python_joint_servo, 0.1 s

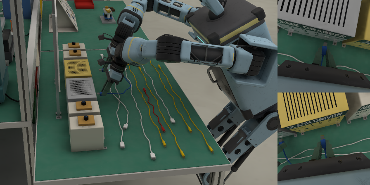R joints 138 41 -116 107 -106 63 -108, 585 -202 83, 42 0 -91, -1 -100 -1, 15. L joints 132 3 -116 80 -101 62 -97, 614 -17 48, 43 1 -90, 0 -100 -1, 15. Torso joints 360. Base. Camera 815 1594 868, -20 -87 -45, -98 20 5
right.servo_j([2.407, 0.708, -2.025, 1.867, -1.843, 1.094, -1.883])
right.gripper.move(0.015)
left.servo_j([2.300, 0.053, -2.025, 1.392, -1.757, 1.089, -1.700])
left.gripper.move(0.015)
torso.move(0.360)
base.move(0.000, 0.000, 0.000)

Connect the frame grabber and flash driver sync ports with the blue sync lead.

right.gripper.move(0.000)
left.servo_j([2.297, 0.052, -2.024, 1.380, -1.754, 1.088, -1.710])
left.gripper.move(0.000)
